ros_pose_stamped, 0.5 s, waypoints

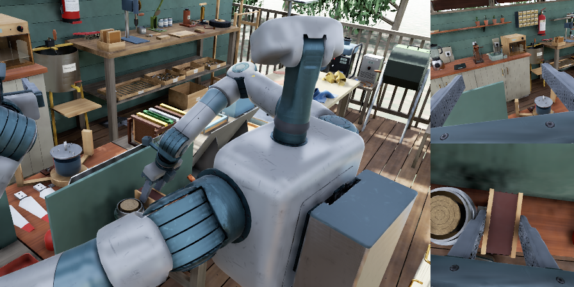R 564 -58 168, 39 5 -92, 13 -99 1, 52. L 569 345 621, 98 -20 -7, -20 -98 3, 128. Base. Camera -254 543 918, 59 -65 -47, -71 -70 8
right_pose: {position: {x: 0.5638, y: -0.0584, z: 0.1676}, orientation: {x: -0.977, y: -0.065, z: -0.203, w: 0.010}}
right_gripper: {position: 0.0516}
left_pose: {position: {x: 0.5686, y: 0.3446, z: 0.6207}, orientation: {x: 0.729, y: -0.062, z: 0.677, w: 0.080}}
left_gripper: {position: 0.1280}
base: {forward: 0.0000, left: 0.0000, turn_left: 0.000}

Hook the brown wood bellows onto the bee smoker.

right_pose: {position: {x: 0.5638, y: -0.0588, z: 0.1642}, orientation: {x: -0.977, y: -0.061, z: -0.202, w: 0.009}}
right_gripper: {position: 0.0616}
left_pose: {position: {x: 0.5684, y: 0.3447, z: 0.6209}, orientation: {x: 0.729, y: -0.062, z: 0.677, w: 0.079}}
base: {forward: -0.0001, left: 0.0001, turn_left: -0.001}
